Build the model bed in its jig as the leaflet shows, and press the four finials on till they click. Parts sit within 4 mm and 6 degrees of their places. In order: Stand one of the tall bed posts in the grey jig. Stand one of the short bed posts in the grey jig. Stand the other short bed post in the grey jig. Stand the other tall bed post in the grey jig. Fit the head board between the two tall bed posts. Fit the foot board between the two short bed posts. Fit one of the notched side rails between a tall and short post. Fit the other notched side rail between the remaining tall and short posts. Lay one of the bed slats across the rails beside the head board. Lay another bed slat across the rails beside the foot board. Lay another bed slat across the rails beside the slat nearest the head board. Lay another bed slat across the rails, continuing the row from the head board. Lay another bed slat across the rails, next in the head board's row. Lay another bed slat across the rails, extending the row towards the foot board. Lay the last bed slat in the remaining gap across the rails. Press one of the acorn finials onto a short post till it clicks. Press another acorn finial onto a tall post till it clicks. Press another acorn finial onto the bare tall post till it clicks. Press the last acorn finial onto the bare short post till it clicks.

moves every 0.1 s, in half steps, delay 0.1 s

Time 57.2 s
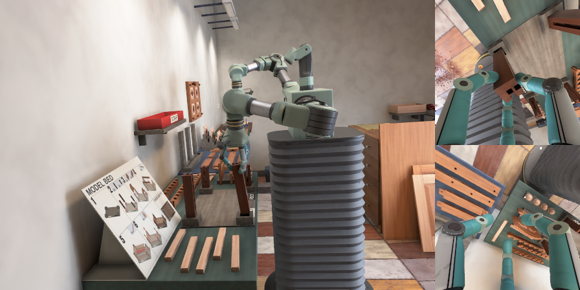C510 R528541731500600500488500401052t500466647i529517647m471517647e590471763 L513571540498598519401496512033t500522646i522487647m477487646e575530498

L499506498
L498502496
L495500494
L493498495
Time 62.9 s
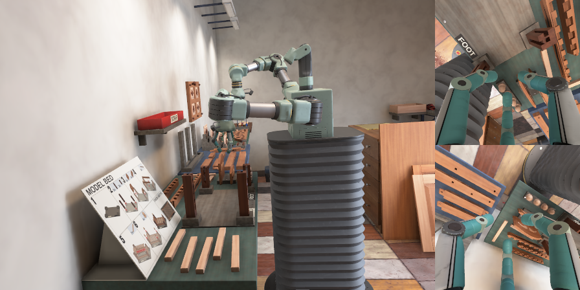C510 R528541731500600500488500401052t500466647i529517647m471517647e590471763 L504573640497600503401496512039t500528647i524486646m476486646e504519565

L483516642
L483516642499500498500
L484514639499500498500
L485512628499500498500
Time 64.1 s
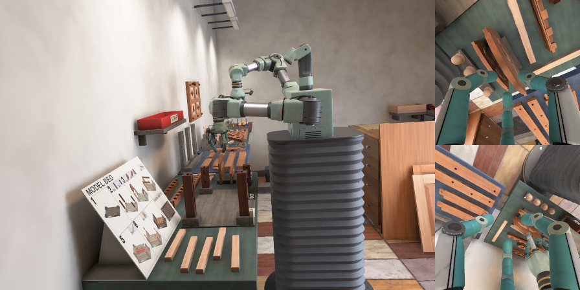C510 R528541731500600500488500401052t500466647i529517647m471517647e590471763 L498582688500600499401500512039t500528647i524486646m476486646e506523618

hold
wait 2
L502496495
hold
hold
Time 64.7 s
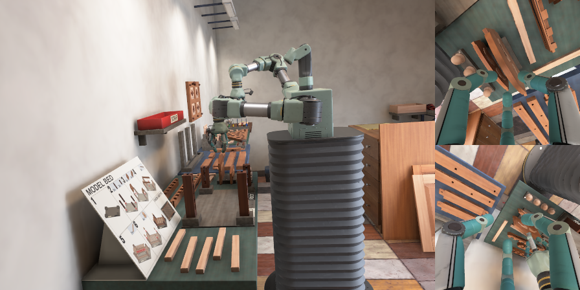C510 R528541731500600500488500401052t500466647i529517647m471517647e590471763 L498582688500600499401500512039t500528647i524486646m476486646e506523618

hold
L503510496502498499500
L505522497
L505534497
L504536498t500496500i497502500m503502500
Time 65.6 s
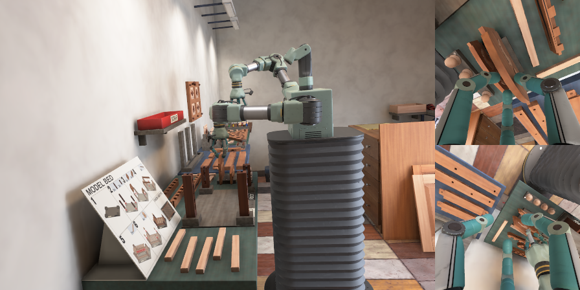C510 R528541731500600500488500401052t500466647i529517647m471517647e590471763 L499590687500600500401500511023t500519647i517490647m482490647e505528617

Lt500493496i491505495m508505495
Lt500488493i486509490m514509491
Lt500485492i485511489m515510490
L504492498t500485493i489511493m511510493
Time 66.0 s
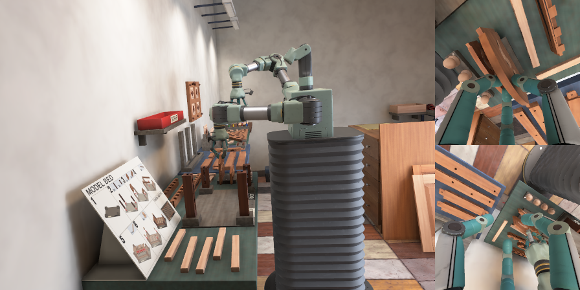C510 R528541731500600500488500401052t500466647i529517647m471517647e590471763 L498591687500600500401500511011t500516646i509492644m490492644e505529617

L504470498t500484492i494510495m506509495
L503444496m505510496
L502422495500492500500t500485492i495511495
L502410486500484500500
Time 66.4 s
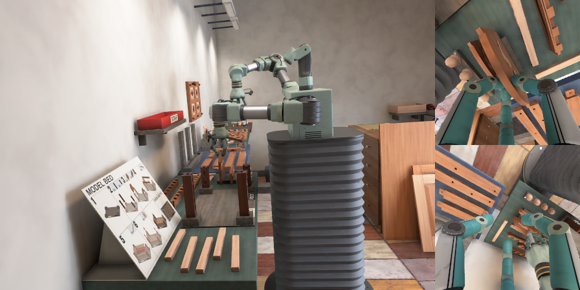C510 R528541731500600500488500401052t500466647i529517647m471517647e590471763 L498587687500600500401500511007t500515646i506493643m493493643e505526617

L500402460498470501500t500484492i496512495m505511495
L499400427498462501500
L497414390498456501500t500485493i490509493m510508493
L496434366499456498500e484472376
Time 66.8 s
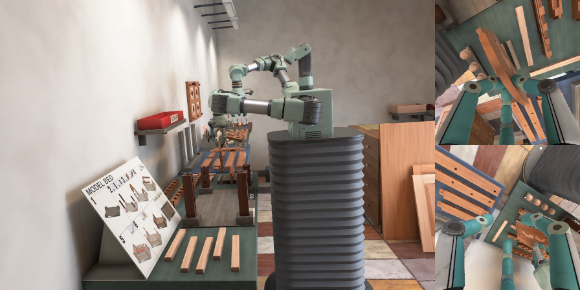C510 R528541731500600500488500401052t500466647i529517647m471517647e590471763 L498571682500600499400499496007t500516646i507494643m493494643e505516612

L495450351499456498500e487486366
L495456346497458499500
L496456348498458501500
L496456348498458501500
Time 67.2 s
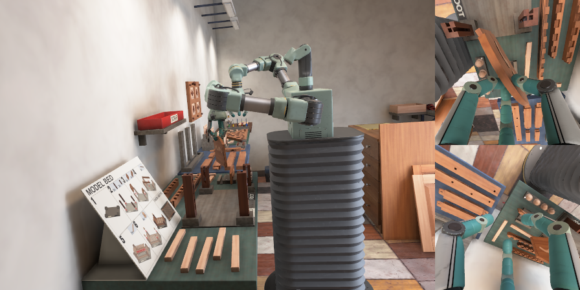C510 R528541731500600500488500401052t500466647i529517647m471517647e590471763 L497561657500600499405500470007t500516646i506493643m494493643e503511588

L496456348498458501500
L496456348497458499500
L496456348497458499500
L496456348497458499500
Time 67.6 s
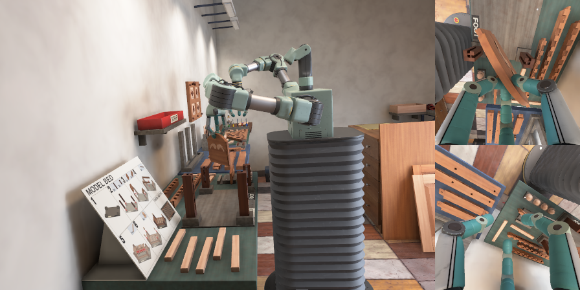C510 R528541731500600500488500401052t500466647i529517647m471517647e590471763 L496554631499600499416499446007t500516646i506493643m494493643e507508563

L496456348498458501500
L496456348498458501500
L496456348498458501500
L496456348496458502500
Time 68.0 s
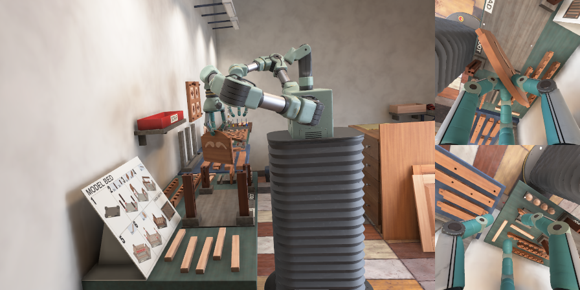C510 R528541731500600500488500401052t500466647i529517647m471517647e590471763 L495546604500600498432499426007t500516646i506493643m494493643e518504541

L495456351496458502500
L495456351496458502500
L495456351498458501500
L496458352499458503500
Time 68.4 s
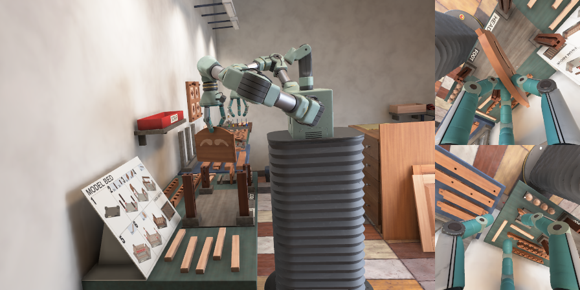C510 R528541731500600500488500401052t500466647i529517647m471517647e590471763 L494539577500600497454497411007t500516646i506493643m494493643e533502525

L497470363499458503500
L497490381496460502500
L498518419496468502500
L499538458496476502500
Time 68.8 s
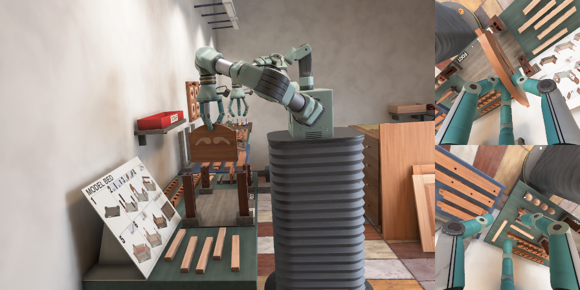C510 R528540731500600500488500401052t500466647i529517647m471517647e590471763 L493534552500600497478497403007t500516646i506493643m494493643e545501515

L500534487
L502516499498494501500
hold
hold
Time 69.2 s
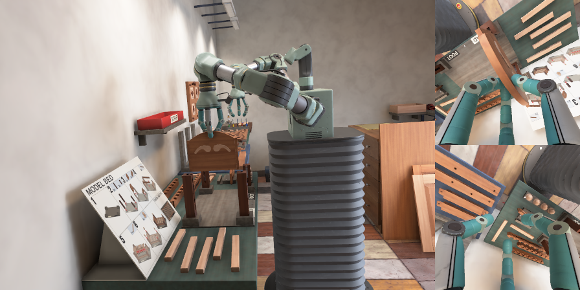C510 R527541731500600500488500401052t500466647i529517647m471517647e590471763 L492540546500600496489496401007t500516646i506493643m494493643e547506512

hold
hold
hold
L502498504
hold
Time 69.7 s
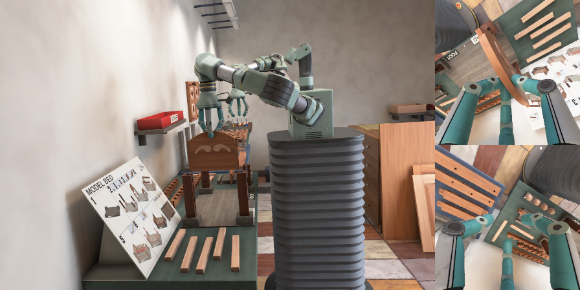C510 R528541731500600500488500401052t500466647i529517647m471517647e590471763 L492540546499600496489496401007t500516646i506493643m494493643e547506512

hold
hold
hold
L502500504498500501500
L500504504496500500500
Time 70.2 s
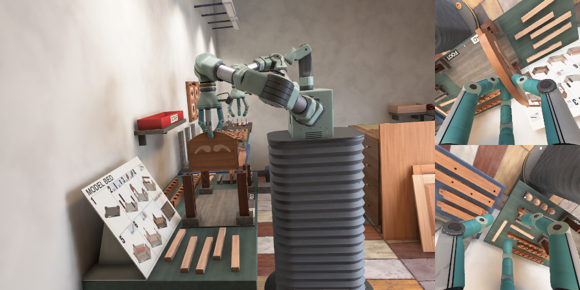C510 R528541731500600500488500401052t500466647i529517647m471517647e590471763 L492540547499600496489496401007t500516646i506493643m494493643e547506512

L500508504
L501508502
L503508501
L503510501
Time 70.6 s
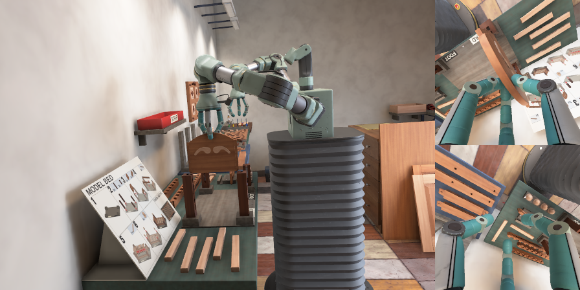C510 R528541731500600500488500401052t500466647i529517647m471517647e590471763 L492542547500600494489494401007t500516646i506493643m494493643e546506513

L504512500
L503514501
L503508501
hold
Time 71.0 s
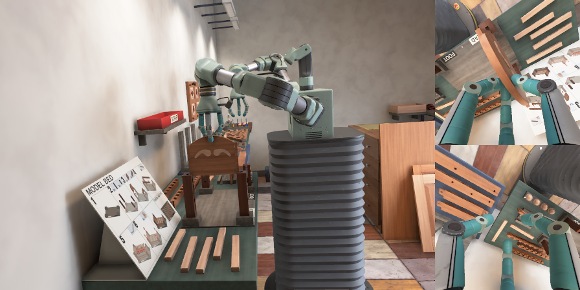C510 R528541731500600500488500401052t500466647i529517647m471517647e590471763 L492544547500600494489494401007t500516646i506493643m494493643e547508512

hold
hold
L503520501
L504544500500502500500
L504562500
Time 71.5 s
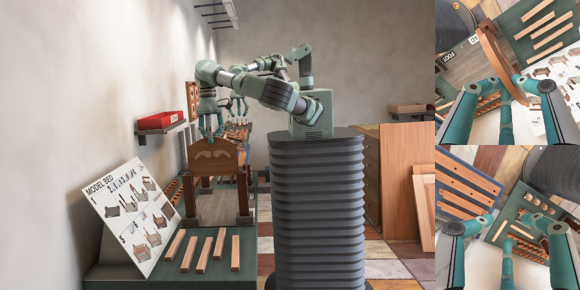C510 R528541731500600500488500401052t500466647i529517647m471517647e590471763 L492546547499600494489494401007t500516646i506493643m494493643e547509512

L503564501
L503564501
L503564501
L503562501
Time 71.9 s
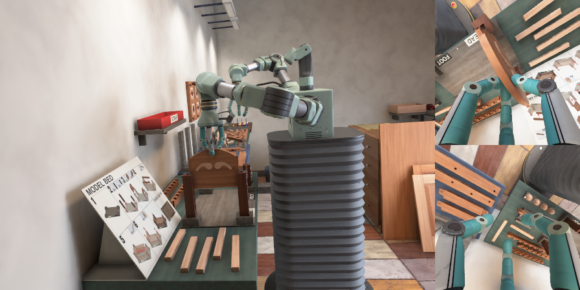C510 R528541731500600500488500401052t500466647i529517647m471517647e590471763 L492558547500600494488494401007t500516646i506493643m494493643e547515510

L503562501
L503562501
L503560501
L503548501
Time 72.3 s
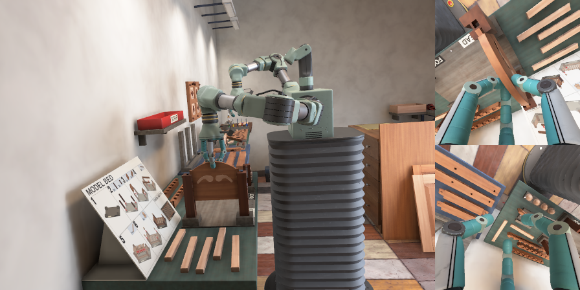C510 R528541731500600500488500401052t500466647i529517647m471517647e590471763 L492570547500600494488494401007t500516646i506493643m494493643e547521509

L503532501
L503518501
L503508501
L501502502
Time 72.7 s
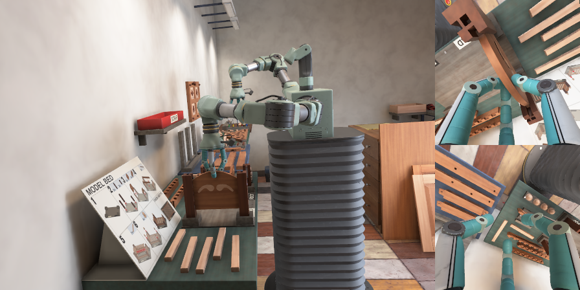C510 R528541731500600500488500401052t500466647i529517647m471517647e590471763 L492577547500600494488494401007t500516646i506493643m494493643e548524508

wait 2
L503498501t500487493i493508494m507507494
Lt500496497i501503499m499503499
Lt500505500i511497503m489497503
Lt500508500i514495504m486495504
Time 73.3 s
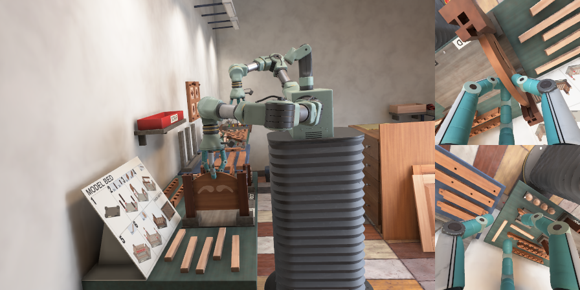C510 R528541731500600500488500401052t500466647i529517647m471517647e590471763 L492578547500600494488494401007t500516646i506493643m493493643e548524508

Lt500508500i516494504m485494504
Lt500505500i509496502m491496502
Lt500501500i503499500m497499500
L503494501
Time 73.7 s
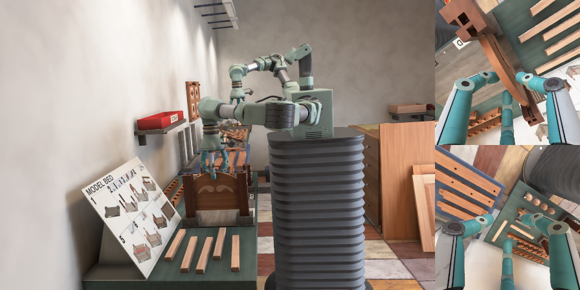C510 R528541731500600500488500401052t500466647i529517647m471517647e590471763 L492578547500600494488494401033t500525646i521488647m479488647e548524508

L503470501500502500500
L502446504500504500500t500504500i503498500m497498500
L505430524500516500500
L510436553502530499500
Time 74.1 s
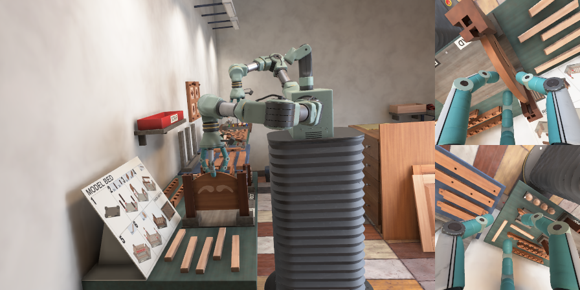C510 R528541731500600500488500401052t500466647i529517647m471517647e590471763 L492574547500600494487494401033t500525646i521488646m479488646e548523508

L515466593501542497500
L518498623501544497500
L522524643501546497500
L524532649503544496500
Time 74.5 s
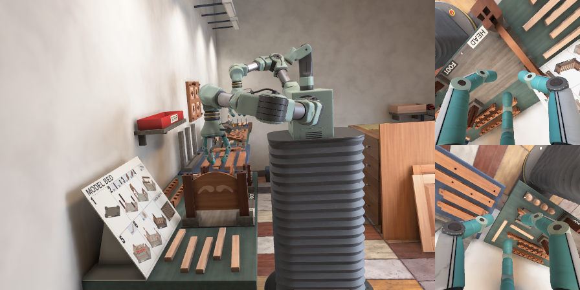C510 R528540731500600500488500401052t500466647i529517647m471517647e590471763 L494567561499600494466494406040t500528646i524486647m476486646e541519513

L525532650503544496500
L526532648504544498500
L524532649504546498500
L525532646504546498500e415512609
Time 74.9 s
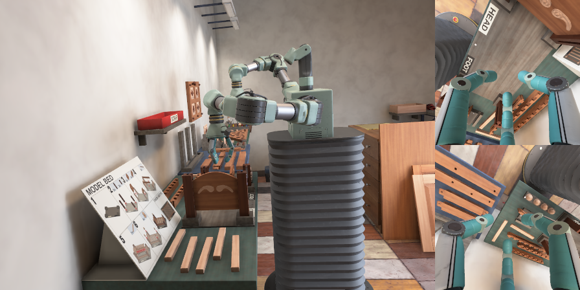C510 R528541731500600500488500401052t500466647i529517647m471517647e590471763 L498573587500600495442496419040t500528646i524486647m476486646e526520526

L524532649504544498500e419512620
L523532647504544498500
L524532649504544498500
L523532647504546498500
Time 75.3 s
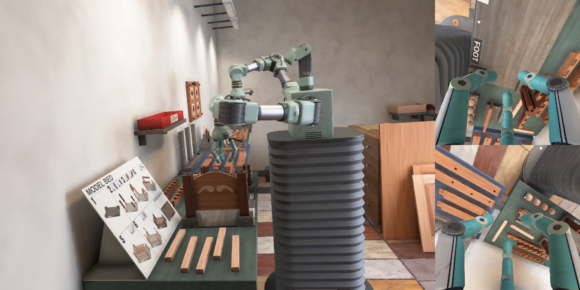C510 R528541731500600500488500401052t500466647i529517647m471517647e590471763 L502579614500600496422498438040t500528646i524486647m476486646e511522546

L523532647502544499500
L525532646502544499500
L525532646503544501500
L525532646504546500500
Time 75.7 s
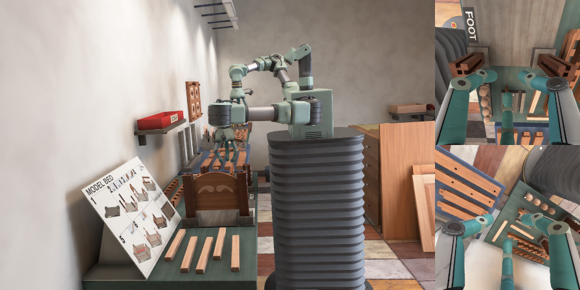C510 R528541731500600500488500401052t500466647i529517647m471517647e590471763 L505585640500600497408499461040t500528646i524486647m476486646e502525572

L523532645504546500500
L523532642504544498500
L523530632504540498500
L520528617504536500500
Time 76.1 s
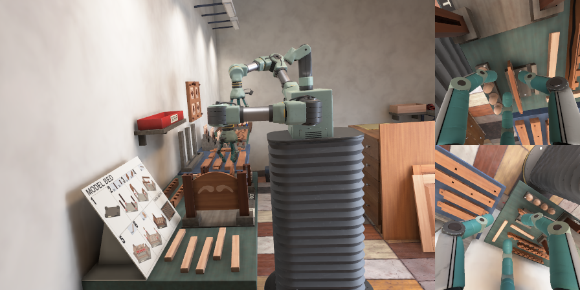C510 R528541731500600500488500401052t500466647i529517647m471517647e590471763 L509592667500600498401500488040t500528646i524486647m476486646e501529598

L515530589503532501500
L510532557503526501500
L505522529503516501500
hold
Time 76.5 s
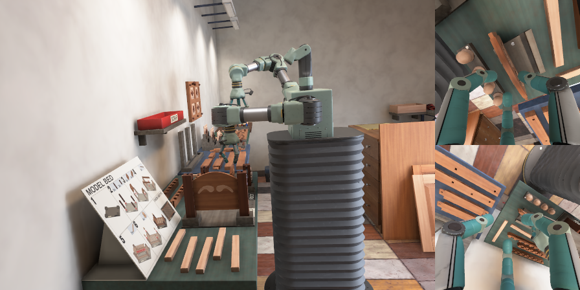C510 R528541731500600500488500401052t500466647i529517647m471517647e590471763 L512598685501600499400501509040t500528646i524486647m476486646e505531615

L502500499
hold
hold
hold
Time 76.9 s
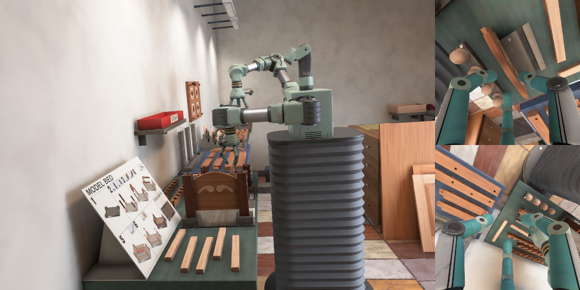C510 R528541731500600500488500401052t500466647i529517647m471517647e590471763 L512599686501600500401501512040t500528646i524486647m476486646e505533616

hold
hold
L502496495
hold
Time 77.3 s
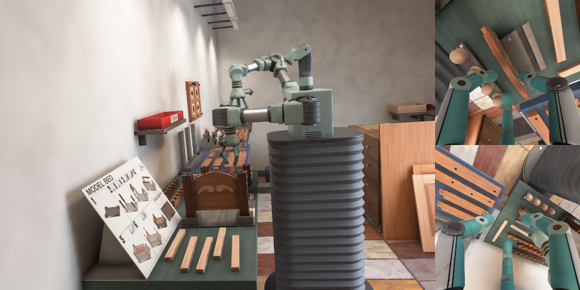C510 R528541731500600500488500401052t500466647i529517647m471517647e590471763 L512599686501600500401501512040t500528646i524486647m476486646e505533616

hold
L501498497
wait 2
L499514498
L499528498
L499540498499500503500
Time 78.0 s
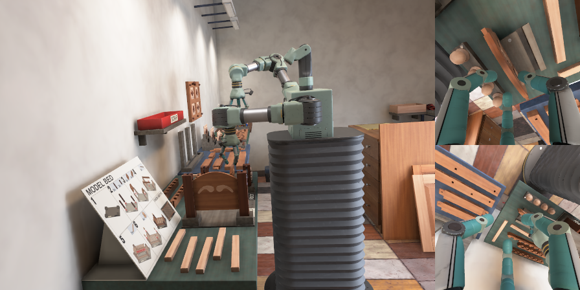C510 R528541731500600500488500401052t500466647i529517647m471517647e590471763 L512600686501600500401500512040t500528646i524486647m476486646e505533616

L501538497t500496500i497502500m503502500
L501532497t500489500i490506500m510506500
L501522497t500489500i490506500
L504512498t500488500i489506500m510506500
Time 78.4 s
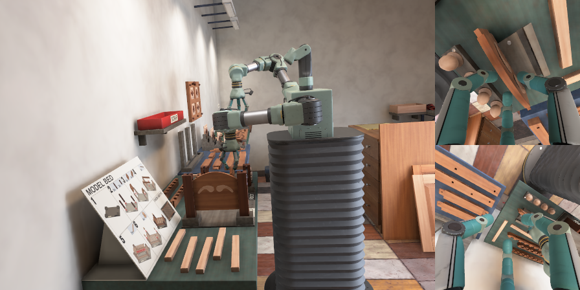C510 R528541731500600500488500401052t500466647i529517647m471517647e590471763 L512607686499600500401500512033t500524646i522488647m478488647e505537616

L504504498t500497499i496502498m504502498
Lt500494497i491505495m509505495
Lt500489494i486509491m514509491
Lt500486493i485510491m515510491
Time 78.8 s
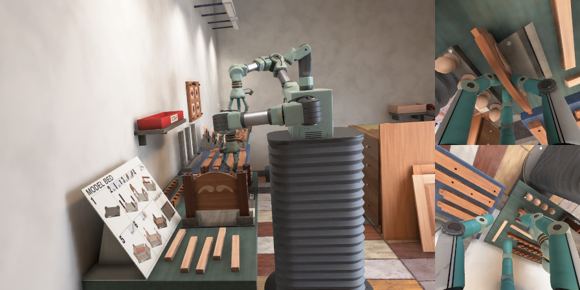C510 R528541731500600500488500401052t500466647i529517647m471517647e590471763 L512609686499600500401499512015t500517646i512492646m487492645e505539617

L501492497t500485492i490510493m510509493
L501470497502500499500t500484492i494509496m506509496
L501446497
L501432488502512499500i495510496m505510496
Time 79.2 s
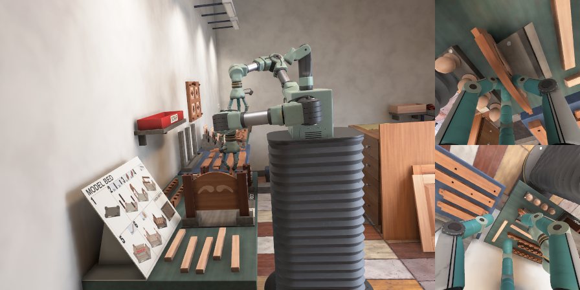C510 R528541731500600500488500401052t500466647i529517647m471517647e590471763 L512608686500600500401500512007t500516646i506493643m493493643e505538616

L499432476500528500500
L493434450502548499500i495511495m505511495
L488432426502562499500
L483432403502570499500i496512495m504511495
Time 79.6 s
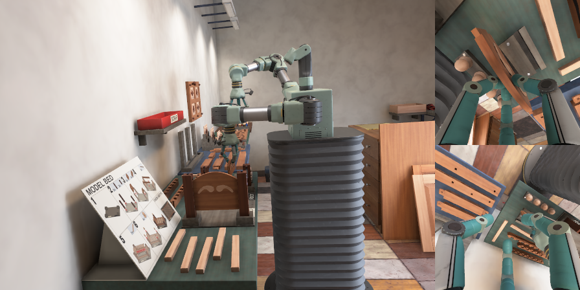C510 R528541731500600500488500401052t500466647i529517647m471517647e590471763 L511596682500600501403500526007t500516646i506494644m493494643e504529612

L482430395503574501500
L483430393503576501500e496444393
L484428394503578501500i497512495m503511495e503446394
L484428394501578502500
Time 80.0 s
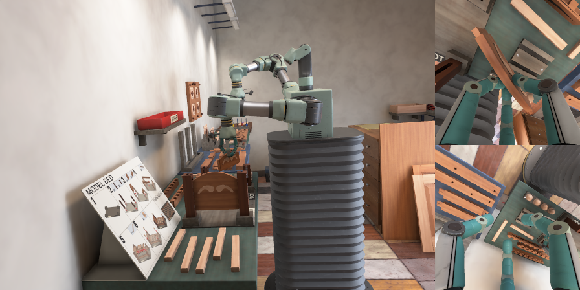C510 R528541731500600500488500401052t500466647i529517647m471517647e590471763 L508584665500600502424498565007t500517646i506494644m493494643e502518594

L484428394501578502500t500483491i498512496m502511496
L484430394501578502500
L485434398501578502500
L487458415503574501500i499512496m501512497
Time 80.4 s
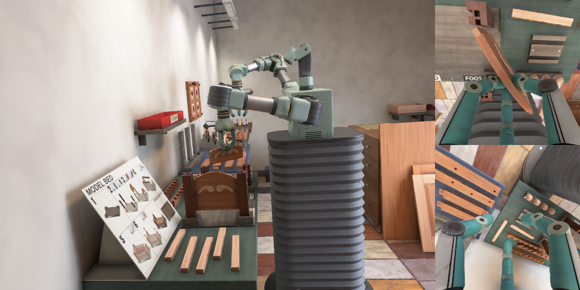C510 R528541731500600500488500401052t500466647i529517647m471517647e590471763 L504572647500600503462497593007t500517646i507494644m493494643e505508575

L491488437503566501500
L496522464501552502500
L498536483501536502500
L502532495498520501500
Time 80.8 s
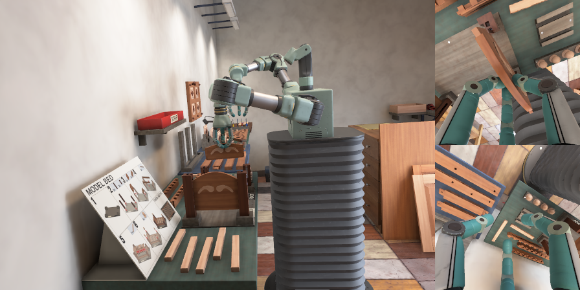C510 R528541731500600500488500401052t500466647i529517647m471517647e590471763 L502568634501600505502495600007t500517646i507495644m493495644e508505562

L502516499500508500500
hold
Lt500482490i500512496m500512496
hold
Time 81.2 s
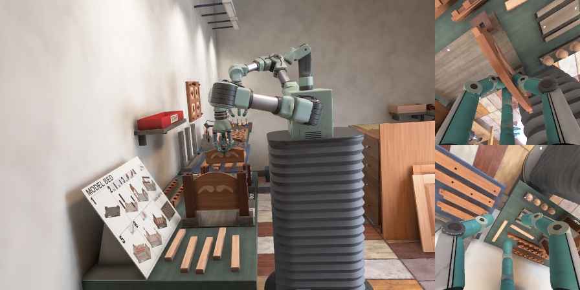C510 R528541731500600500488500401052t500466647i529517647m471517647e590471763 L502573634501600504511496599007t500517646i507495644m493495644e508507562

hold
L501500497498500501500
L500504496498502501500
L500508496
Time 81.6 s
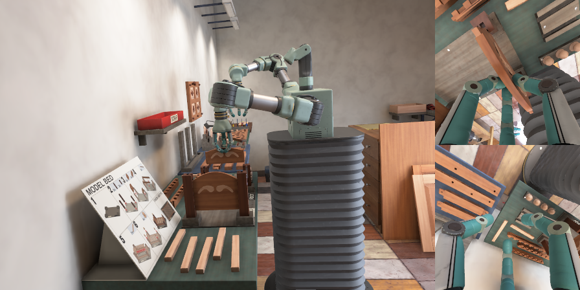C510 R528541731500600500488500401052t500466647i529517647m471517647e590471763 L502573634501600504511496599007t500517646i507495643m493495643e508507562

L503510496
L503510496
L503512496
L501514497
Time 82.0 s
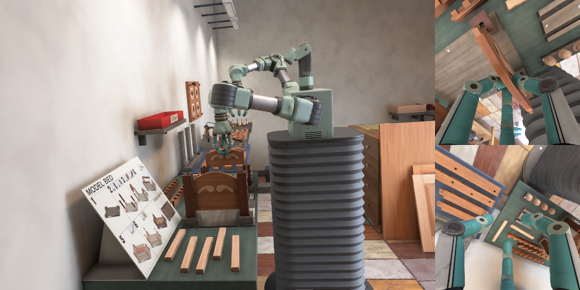C510 R528541731500600500488500401052t500466647i529517647m471517647e590471763 L502575634501600504512496599007t500517646i507495643m493495643e507508562

L502514499
L502510499
hold
hold
